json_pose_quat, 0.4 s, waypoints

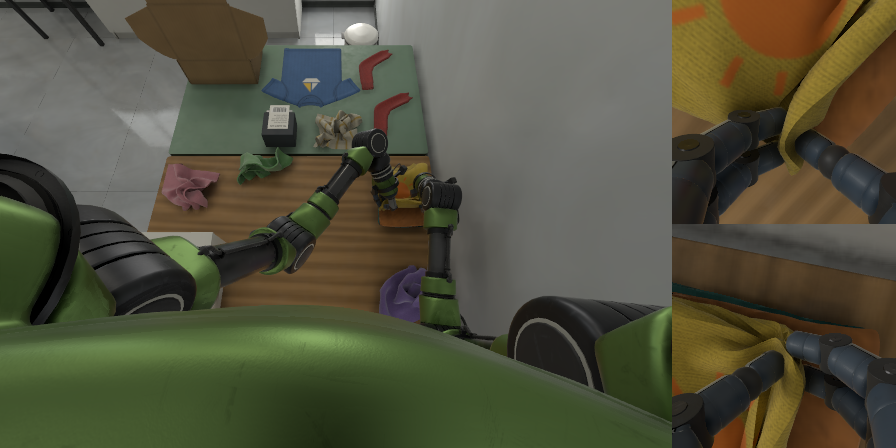R 512 -221 79, 15 -22 -96, -90 -43 -5, 1, tips 0 -7 144, 12 10 146, -12 13 146. L 486 -91 78, -4 -14 -99, -73 -67 12, 2, tips 0 14 144, 12 -5 147, -12 -5 147. Base. Camera 88 7 871, 35 5 -93, 15 -99 0
{"right": {"position": [0.512, -0.221, 0.079], "rotation": [0.052, 0.836, -0.532, 0.124], "gripper": 0.001, "thumb": [0.000, -0.007, 0.144], "index": [0.012, 0.010, 0.146], "middle": [-0.012, 0.013, 0.146]}, "left": {"position": [0.486, -0.091, 0.078], "rotation": [0.070, 0.915, -0.398, 0.010], "gripper": 0.002, "thumb": [0.000, 0.014, 0.144], "index": [0.012, -0.005, 0.147], "middle": [-0.012, -0.005, 0.147]}, "base": [0.000, 0.000, 0.000]}

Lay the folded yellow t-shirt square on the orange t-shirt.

{"right": {"position": [0.499, -0.225, 0.068], "rotation": [0.053, 0.838, -0.529, 0.123], "gripper": 0.000, "thumb": [0.000, 0.022, 0.125], "index": [0.012, -0.014, 0.133], "middle": [-0.012, -0.012, 0.134]}, "left": {"position": [0.472, -0.095, 0.068], "rotation": [0.072, 0.915, -0.398, 0.004], "gripper": 0.000, "thumb": [0.000, -0.014, 0.127], "index": [0.012, 0.020, 0.132], "middle": [-0.012, 0.021, 0.132]}}
